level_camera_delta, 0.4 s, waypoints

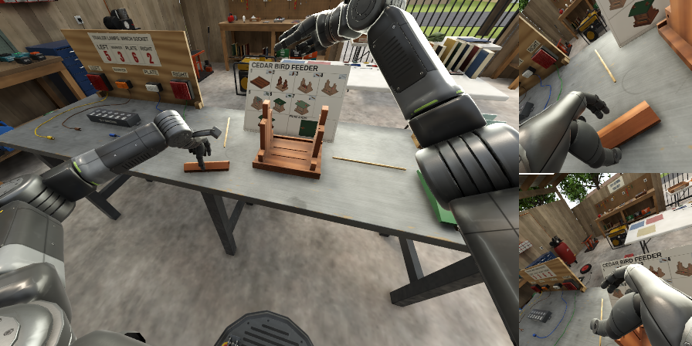R 58 99 577, -86 43 26, 28 0 96, 54, tips 15 12 125, 24 81 125, 6 81 125, -10 40 66, -22 39 59. L -215 436 504, -1 100 0, 3 0 -100, 62, tips 15 -9 124, 24 -85 125, 6 -85 126, -10 -40 66, -22 -39 59. Base. Head 16 40. Camera 480, -2 71 70, 100 3 0

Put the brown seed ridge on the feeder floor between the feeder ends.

R500500500t500499500i500500500m500500500r500501500l501500499 L501527501500500500501t500500500i500500500m500500500r500500500l500500500 B500500500
